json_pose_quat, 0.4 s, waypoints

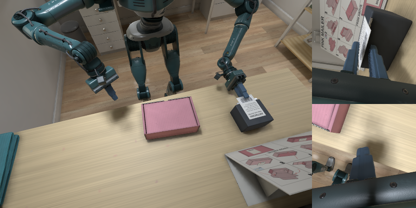R 462 -263 162, 30 17 -94, 51 -86 1, 0. L 569 316 75, 100 1 -6, -6 -1 -100, 18. Base. Camera 857 -135 697, -50 6 -86, 23 97 -7
{"right": {"position": [0.462, -0.263, 0.162], "rotation": [0.042, -0.950, -0.259, -0.169], "gripper": 0.000}, "left": {"position": [0.569, 0.316, 0.075], "rotation": [0.483, -0.520, 0.512, -0.485], "gripper": 0.018}, "base": [0.000, 0.000, 0.000]}

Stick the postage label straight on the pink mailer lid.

{"left": {"position": [0.569, 0.316, 0.076], "gripper": 0.000}}
